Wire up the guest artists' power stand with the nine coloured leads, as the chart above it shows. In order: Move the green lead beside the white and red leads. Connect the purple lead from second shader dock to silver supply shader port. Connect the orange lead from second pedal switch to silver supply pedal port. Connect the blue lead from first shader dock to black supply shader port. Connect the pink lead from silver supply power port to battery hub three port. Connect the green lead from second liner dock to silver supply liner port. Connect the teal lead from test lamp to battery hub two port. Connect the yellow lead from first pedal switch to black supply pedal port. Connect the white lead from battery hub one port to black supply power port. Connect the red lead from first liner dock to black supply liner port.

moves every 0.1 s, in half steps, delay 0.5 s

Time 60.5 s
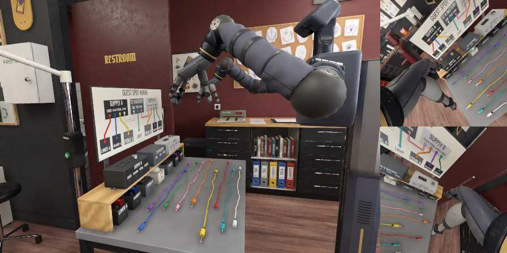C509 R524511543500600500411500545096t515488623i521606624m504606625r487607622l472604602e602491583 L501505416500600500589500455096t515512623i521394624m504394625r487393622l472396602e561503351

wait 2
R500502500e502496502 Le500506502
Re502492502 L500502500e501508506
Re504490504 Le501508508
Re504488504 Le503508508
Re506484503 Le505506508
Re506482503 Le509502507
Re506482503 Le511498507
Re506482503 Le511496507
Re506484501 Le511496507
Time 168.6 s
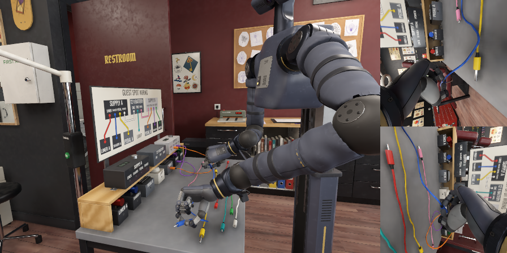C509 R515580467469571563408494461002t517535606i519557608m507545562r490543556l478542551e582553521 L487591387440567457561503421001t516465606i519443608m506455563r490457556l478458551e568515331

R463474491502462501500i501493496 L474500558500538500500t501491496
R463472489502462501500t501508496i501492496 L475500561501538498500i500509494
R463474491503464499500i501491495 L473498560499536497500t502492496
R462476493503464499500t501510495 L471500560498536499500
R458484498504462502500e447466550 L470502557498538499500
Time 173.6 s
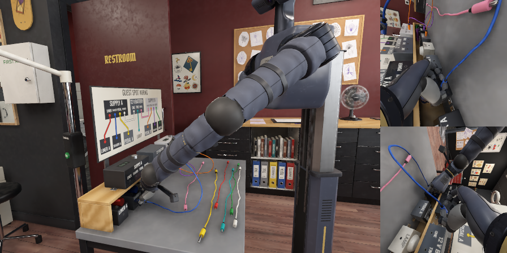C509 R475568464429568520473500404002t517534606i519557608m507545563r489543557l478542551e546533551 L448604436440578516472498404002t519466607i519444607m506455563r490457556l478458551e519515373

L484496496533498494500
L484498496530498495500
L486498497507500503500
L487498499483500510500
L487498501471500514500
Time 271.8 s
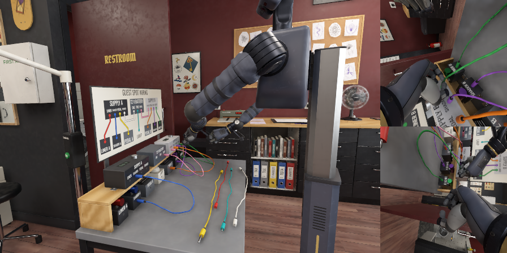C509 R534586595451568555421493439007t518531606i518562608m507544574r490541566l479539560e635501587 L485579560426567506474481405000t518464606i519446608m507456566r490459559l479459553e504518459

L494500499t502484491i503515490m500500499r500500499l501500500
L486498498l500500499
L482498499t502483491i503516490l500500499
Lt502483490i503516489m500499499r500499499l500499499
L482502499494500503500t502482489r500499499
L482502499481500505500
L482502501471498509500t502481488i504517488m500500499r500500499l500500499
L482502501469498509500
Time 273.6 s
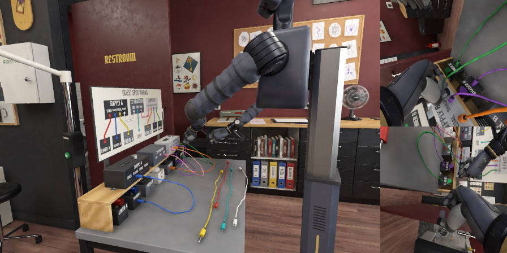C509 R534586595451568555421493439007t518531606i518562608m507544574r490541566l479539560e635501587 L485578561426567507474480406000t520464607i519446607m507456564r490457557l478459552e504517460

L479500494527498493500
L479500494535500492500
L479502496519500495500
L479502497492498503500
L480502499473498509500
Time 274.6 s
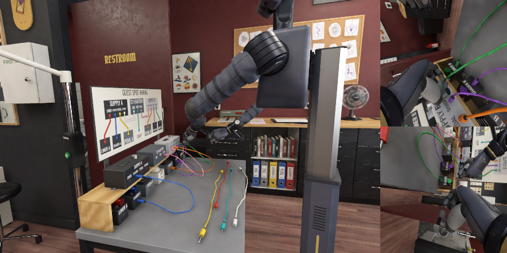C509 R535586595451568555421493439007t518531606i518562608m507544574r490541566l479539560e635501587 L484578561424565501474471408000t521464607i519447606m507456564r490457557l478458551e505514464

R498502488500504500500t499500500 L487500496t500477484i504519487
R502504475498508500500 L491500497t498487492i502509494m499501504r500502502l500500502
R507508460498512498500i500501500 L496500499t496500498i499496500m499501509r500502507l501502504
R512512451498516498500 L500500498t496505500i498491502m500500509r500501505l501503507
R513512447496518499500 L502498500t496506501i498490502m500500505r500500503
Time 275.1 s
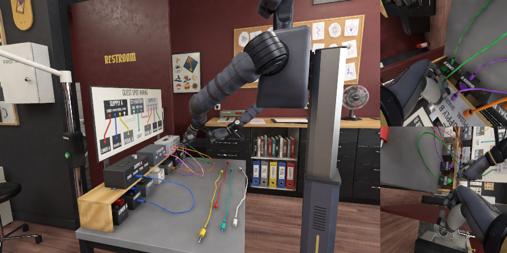C509 R535586595451568555421493439007t518531606i518562608m507544574r490541566l479539560e635501587 L484578561422562493476459412000t521464607i519447606m507456564r490457557l478458551e508512469

R515512447496518499500 L506494501t497506501m500500502r500500502l500501504
R515512447496518499500 L518484499t500503500i500498500m500500501
R516512449496518499500 L529476491502496500500t500500499m500500501r500500502
R513510447496518499500 L541472465506486501500t501500500r500500502e476500476
R513510447498518498500 L548476437508476501500i500501500
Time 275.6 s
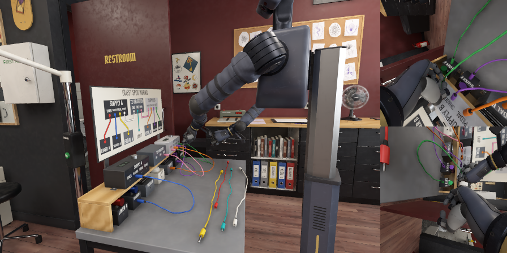C509 R537589585458570559415492449008t517531606i518563608m507544574r490541566l479539560e634502587 L483578561422562492477459412005t518467607i518438608m506456573r490459562l479461558e508512469

R515512447498518498500 L544488415508472501500
R515510447496518499500 L536502404510470500500
R515510447496518499500 L527512398511468502500
R514508449496518499500 L523520397511468502500
R513506447498518500500e482536481 L519524395509470503500e491534439
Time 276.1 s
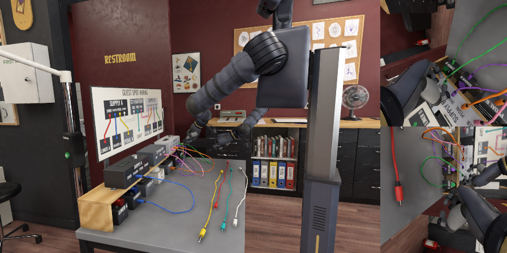C509 R541592572470572562407492464008t517531606i518563608m507544574r490541566l479539560e632508585 L492572554423562487485462409008t517470607i518436608m506457574r490459565l479461560e504512464

R513502447498518500500 L518524393509470503500e493532438
R513500447496518499500 L516524394511468502500e499532437
R515500447496518499500 L518524393511468502500e505532436
R515498447496518499500 L519524395509468503500e507530436
R515500447498518498500 L519524395509470503500
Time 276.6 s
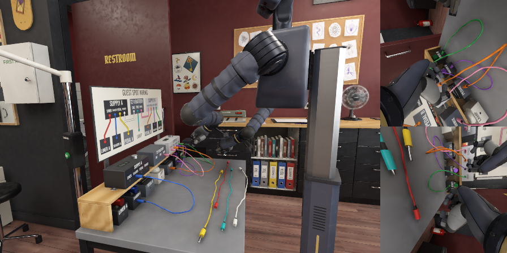C509 R546594558481575564402491480008t517531606i518563608m507544574r490541566l479539560e629517580 L499575527427563474510472405008t518470607i518437608m506457574r490459566l479461560e500522447

R514500449498518498500 L517522396511470502500
R514500449496518499500 L516522394511468502500
R514500449496518499500 L518522393509468503500
R514502449498518498500 L520520395509470503500e515514433
R508512454498514500500 L521516397511470502500e515510433
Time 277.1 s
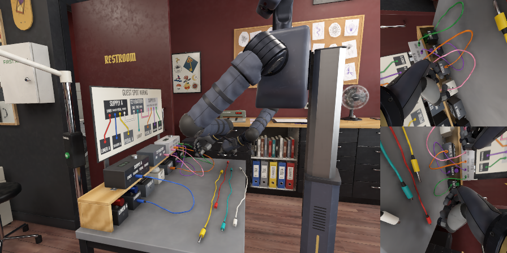C509 R550594544492577563400492497008t517531606i518563608m507544574r490541566l479539560e626527572 L504581499436566461537482409008t518470607i518437608m506457574r490459566l479461560e500530429

R503524461498510500500 L521514397511470502500e518508428
R499528472500506500500 L522514395511470502500e522504425
R497526480500504500500 L524514394511470502500e534504417
R496520489 L525514396511470502500e554508403
R499514492 L524512394509470503500e569504395
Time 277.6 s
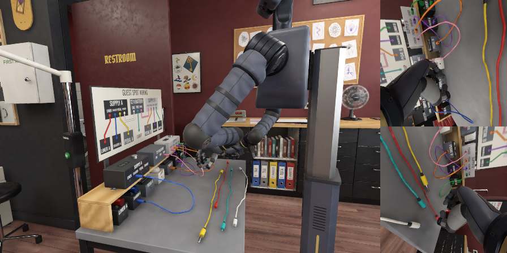C509 R554596529502579561401492514008t517531606i518563608m507544574r490541566l479539560e623538561 L510587467448570451564493423008t518470607i518437608m506457574r490459566l479461560e504534410

L524512394509470503500e573494394
R500502498 L522512395511470502500e574482398
L522512395511470502500e572472402
L520514395511472502500e568462409
L515522398509476503500e550456424
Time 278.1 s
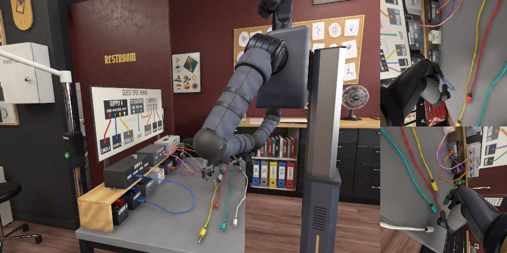C509 R553602525504579561402493516008t517531606i518563608m507544574r490541566l479539560e621542556 L516591442460574446581500441008t518470607i518437608m506457574r490459566l479461560e516536385

R500500500 L508530403506482501500
L499534421502490502500
L492534443
L492524467
L498512486
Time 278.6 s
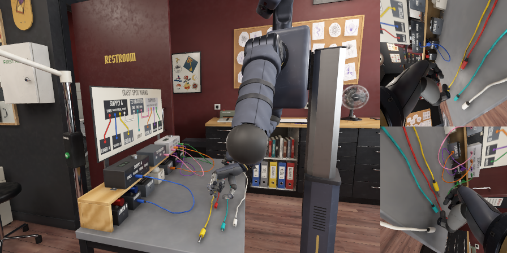C509 R553602525504579561402493516008t517531606i518563608m507544574r490541566l479539560e621542555 L522595414474579445593506464008t518470607i518437608m506457574r490459566l479461560e533527361

L501504496
hold
L500500500
hold
hold
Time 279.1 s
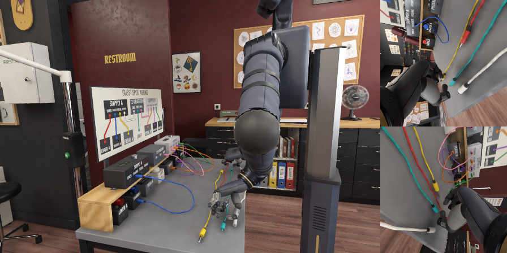C509 R553602525504579561402493516008t517531606i518563608m507544574r490541566l479539560e621542555 L521602400475580445595507468008t518470607i518437608m506457574r490459566l479461560e533521355

hold
hold
L500500502
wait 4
R502500502 L500500502 B500500503
L499500504 B500500506
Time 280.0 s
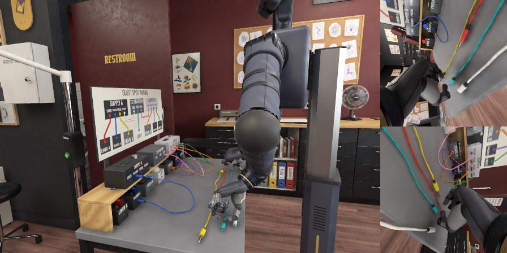C509 R553602525504579561402493516008t517531606i518563608m507544574r490541566l479539560e621542555 L522602400475579444595507468008t518470607i518437608m506457574r490459566l479461560e533521355

R504500501500502500500 L497498505 B500500509
R505500503 L497498505502502500500 B500500511
R507500505500504500500 L495500507502504500500 B500500514
R509500507 L494500511500504500500 B500500516
R511500509500504500500 L492500513500504500500 B500500518
R513500510500506500500 L490500515500506500500 B500500520
R515500510500508500500 L488500519500508500500 B500500522
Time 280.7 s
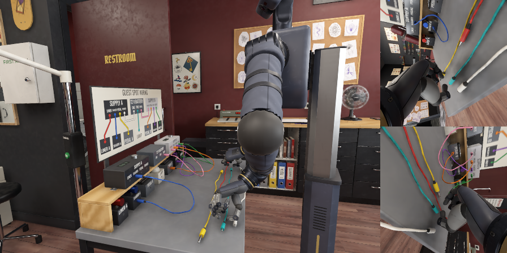C509 R552602525503579561401493515008t517531606i518563608m507544574r490541566l479539560e619542556 L522602399477580445595507470008t518470607i518437608m506457574r490459566l479461560e535521354

R517500512500508500500 L486500519500508500500 B500500523
R519500515500508500500 L486500521500508500500 B500500523
R519500515500508498500 L483500523500508500500 B500500523
R521500515500508498500 L483500525500508500500 B500500523
R520500515500510500500e506494508 L483500522500508500500 B500500523
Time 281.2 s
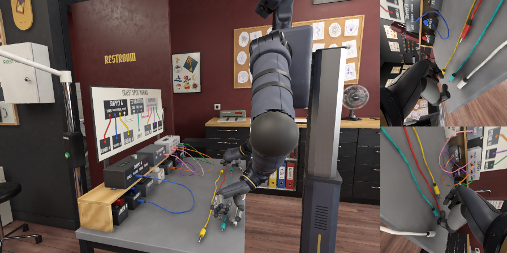C509 R551602523502579561401493513008t517531606i518563608m507544574r490541566l479539560e615541558 L524602398478580444596507472008t518470607i518437608m506457574r490459566l479461560e542522351

R520500516500510500500 L484500522500510500500 B500500523
R518498514500508500500 L484500524500510500500 B500500522
R520500512500508500500 L483500524500508500500 B500500520
R519500513500508500500 L485500521500508500500 B500500518
R519500515500508500500 L485500521502508500500 B500500516
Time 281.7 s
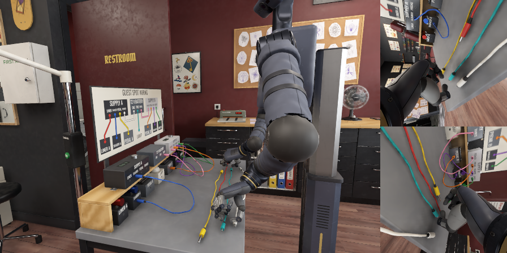C509 R551602523502580560401493512008t517531606i518563608m507544574r490541566l479539560e609540560 L524602397478580443596507473008t518470607i518437608m506457574r490459566l479461560e549524348

R517500513500508500500 L487500519502508500500e485504507 B500500514
R513500511500506500500 L489500517500506500500 B500500511
R511500509500504500500 L489500513500506500500 B500500508
R511500507500504500500 L491500511500504500500 B500500505
R510500505500504500500 L493500509500504500500 B500500503
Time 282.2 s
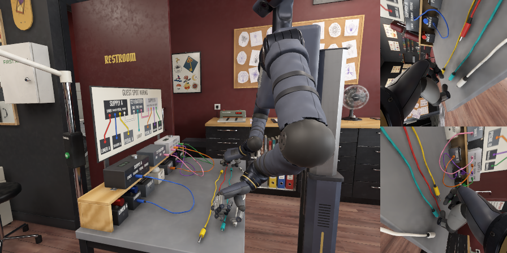C509 R551602523502580560401493513008t517531606i518563608m507544574r490541566l479539560e604539562 L524602397478580444596507472008t518470607i518437608m506457574r490459566l479461560e555526346

R506500505 L495500508
R504500504502502500500 L497500506500502500500
R504500502 L497500506
R502500500500502500500
hold
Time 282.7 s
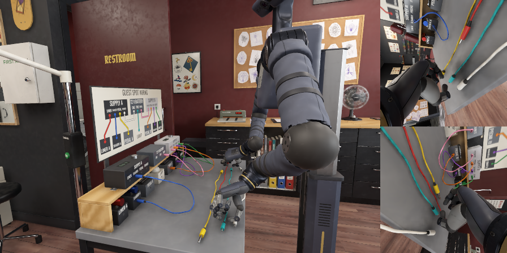C509 R552602524503580560401493514008t517531606i518563608m507544574r490541566l479539560e604538563 L523602399477580444595507470008t518470607i518437608m506457574r490459566l479461560e556527346

hold
R502510500500502500500 L499510506
R504522500500504500500 L499520510
R504530500500506500500 L501526510500502500500
R502532500 L501530506
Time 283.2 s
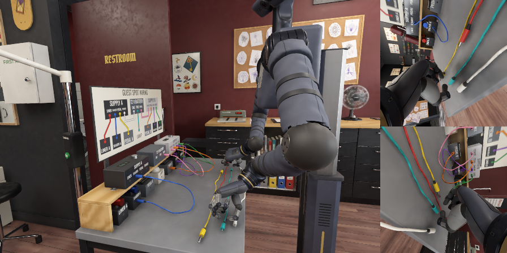C509 R553602525504580560402493516008t517531606i518563608m507544574r490541566l479539560e604538563 L522602400476580444595507470008t518470607i518437608m506457574r490459566l479461560e556527347

R502526500 L500526504
R502516500 L500518500
R500508500 L502512500
hold
Rt502499501 L502506502t504500500
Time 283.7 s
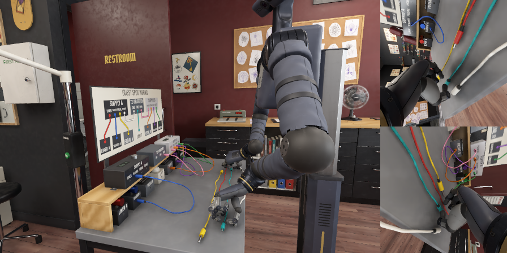C509 R554608525506580560402493519008t517531606i518563608m507544574r490541566l479539560e604540560 L522608402476580444595507469008t517470607i518437608m506457574r490459566l479461560e557530350

Rt501504501i500495500 Lt504495500i501505500
Lt503495500
Ri500495500 Li501505500
Ri501495500 Li501505500
Rt502502500
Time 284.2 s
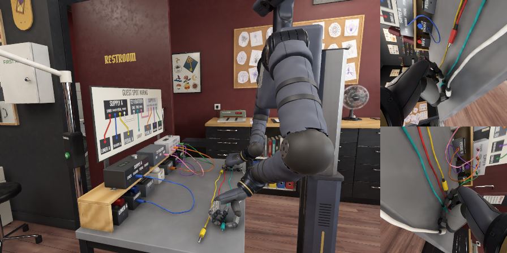C509 R554609525506580560402493519007t516531606i518563608m507544574r490541566l479539560e604540560 L522609402476580445595507468008t514469606i518437608m506457574r490459566l479461560e557531350

Rt501497500i500499500 Lt502500499i501504498
Rt502506496i501492495m500500498r500500499l500500499 Lt502490494i502512493m500500498r500500498l500499498
Rt503515491i503484490m500500497r500500497l500500497 Lt503482488i504519487m500500497r500500497l501500497
Rt504519489i504482488m500500497l501500497 Lt503481488m500500497l501500497
Rm500500497r500500497 Lt504481488i504520488m500500497r500500497l501499497
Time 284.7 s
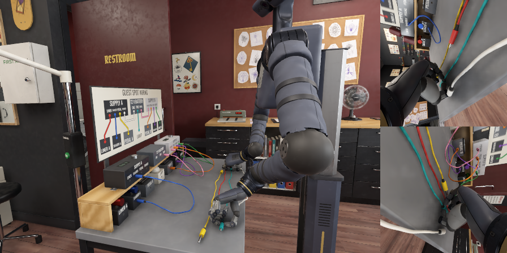C509 R553609525506580560402492519002t516535606i518559608m507544574r490541566l479539560e604540560 L521609402475580445595508469001t516465606i518440608m506457574r490459566l479461560e557531350

Ri503481488m500500497r500500497l501501498 Lt504482489i504519488m500500497r500500497l501500497
Rt503518490i503482489m500500497l500500498 Li504519489m500500497r500500497l500500498
Rt503517490m500500497r500500497l500500498 Lt503484490i503518489m500500497r500500497l500500498
Rt503516491i503483490m500500497l500500498 Lt503485491i503517490m500500497l500500498
Rt503515491m500500497r500501497l500501498 Lm500500497r499499498l500499498
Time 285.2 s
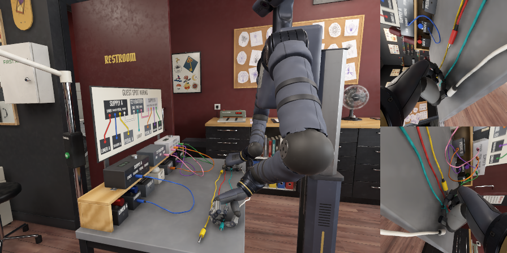C509 R554609525506580560402492519001t517536605i519558607m507544570r490541562l479539557e604540560 L521609402475580445595508469000t516464605i518441607m506457570r490459562l479461556e557531350

R502502498t503514492i503485491m500500497l500501498 L506504501t502486492i502515491m500500497
R504494498l500501498 L506496501t502487492i502515492m500499498r500499498
R502484496500498498500i503485491m500501498r499501499 L507486507498502500500i502514492r500499499l500499499
R494470495502492498500t501511494i502488494r499501499l500501499 L502474518498508500500t502488493m500499499r500499499
R487464493504484498500t500506497i501493497m500501499r500501498l500501499 L496470536496518500500t502492496i502509495m500499499r500499499l500499499
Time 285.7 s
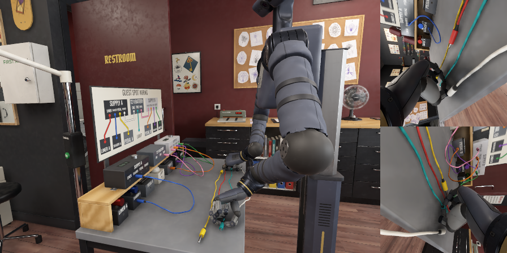C509 R554609525506580560402492519001t516536606i518558607m507544565r490541558l479540553e604540560 L521609402475580445595508469000t517464606i519441607m507457565r490459558l479460552e557531350

R477464493506476499500t500505497i501494497r500501499 L488472555494528501500t501496498i501505497r500499499
R469466493506470497500i501495497e475482525 L483476569494534501500e476512520
R466466494506468497500t500504497 L480476572492536501500e470510521
R464466494506468497500 L480476570492536501500
R466464494506468497500 L482476571494538501500
